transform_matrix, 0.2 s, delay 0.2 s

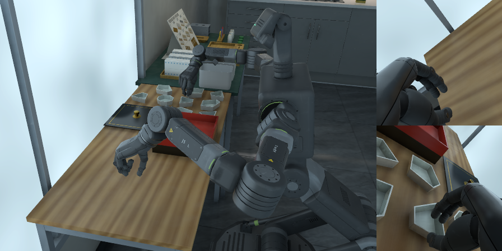R 473 -473 54, 6 20 -98, 29 93 21, 22, tips 15 29 125, 24 65 125, 6 66 125, -10 41 66, -21 40 59. L 466 372 166, 0 0 -100, -100 0 0, 23, tips 16 -28 125, 24 -66 125, 6 -66 125, -10 -41 66, -21 -39 59. Base. Camera 146 1173 797, 17 -86 -49, -98 -21 2
right matrix: -0.955 0.289 0.063 0.473 0.296 0.935 0.196 -0.473 -0.003 0.206 -0.978 0.054; gripper: 0.022; thumb: 0.015 0.029 0.125; index: 0.024 0.065 0.125; middle: 0.006 0.066 0.125; ring: -0.010 0.041 0.066; little: -0.021 0.040 0.059
left matrix: -0.003 -1.000 0.002 0.466 -1.000 0.003 -0.002 0.372 0.002 -0.002 -1.000 0.166; gripper: 0.023; thumb: 0.016 -0.028 0.125; index: 0.024 -0.066 0.125; middle: 0.006 -0.066 0.125; ring: -0.010 -0.041 0.066; little: -0.021 -0.039 0.059
base: 0.000 0.000 0.000

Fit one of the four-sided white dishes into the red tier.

right matrix: -0.955 0.289 0.063 0.473 0.296 0.935 0.197 -0.472 -0.002 0.207 -0.978 0.038; gripper: 0.009; thumb: 0.015 0.037 0.125; index: 0.024 0.059 0.125; middle: 0.006 0.059 0.125; little: -0.022 0.040 0.058
left middle: 0.006 -0.065 0.125
